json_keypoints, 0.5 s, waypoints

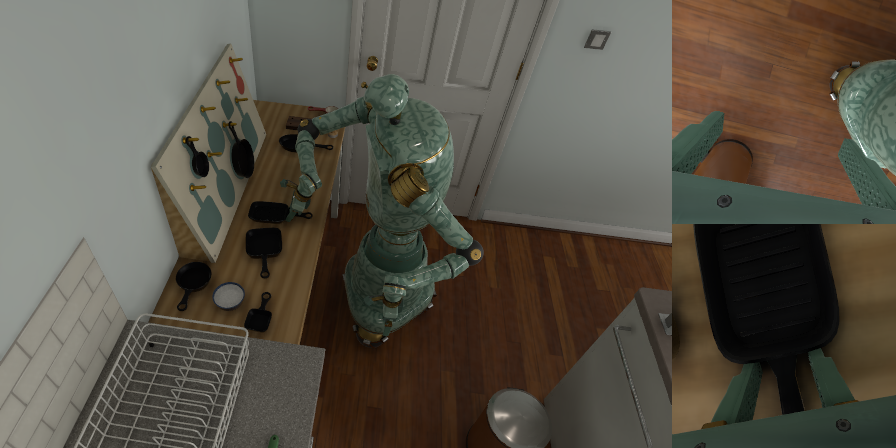R 474 -20 795, 40 -9 -91, -23 -97 0, 45. L 158 457 696, 2 -1 -100, -24 -97 0, 110. Base. Camera 543 1344 2218, -13 -67 -73, -99 15 4
{"right": {"points": [425.6, -8.4, 904.4, 481.0, 12.0, 795.0, 466.5, -51.0, 795.0]}, "left": {"points": [155.9, 457.7, 815.6, 142.7, 393.8, 695.7, 173.9, 520.0, 695.5]}, "base": [0.0, 0.0, 0.000]}

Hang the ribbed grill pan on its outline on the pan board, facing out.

{"right": {"points": [426.7, -9.5, 899.9, 477.4, -10.8, 790.7, 472.8, -30.6, 790.7]}, "left": {"points": [156.6, 457.4, 815.8, 143.3, 393.5, 696.0, 174.5, 519.7, 695.7]}, "base": [0.1, -0.1, 0.000]}
